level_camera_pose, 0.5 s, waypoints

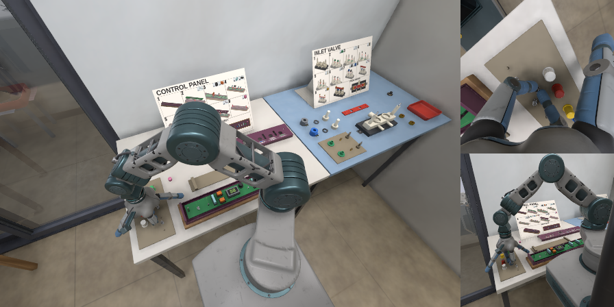R -289 734 277, 0 100 0, -59 0 81, 5, tips 0 -12 157, 121 0 141, 0 12 157, -121 0 141. Base. Head -23 52. Camera 759, 0 79 61, 100 0 0
R428683319500600500441500581005t500500500i500500500m500500500r500500500 B500500500 E500500

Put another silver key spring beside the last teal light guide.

R430675320500600500440500580000t500505499i488500509m500492497r512500509 E501500
